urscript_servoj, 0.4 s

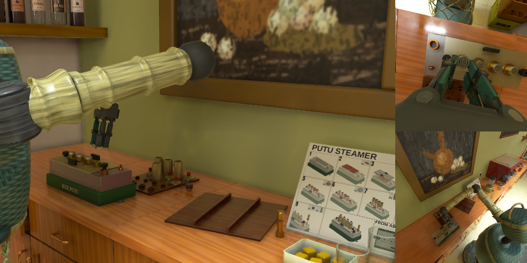R joints 103 13 79 104 -64 -80 -89, 561 166 199, -26 1 -97, 8 100 -2, 25. Torso joints 726. Base. Camera -324 -1175 536, 71 68 -19, 69 -72 1
servoj([1.7980, 0.2340, 1.3818, 1.8187, -1.1241, -1.3953, -1.5593])
rq_move(198)
set_torso([0.726])
set_base([0.000, 0.000, 0.0000])

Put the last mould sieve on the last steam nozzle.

servoj([1.7833, 0.2335, 1.3700, 1.8231, -1.1363, -1.3748, -1.5772])
rq_move(211)
set_base([0.000, 0.000, -0.0004])
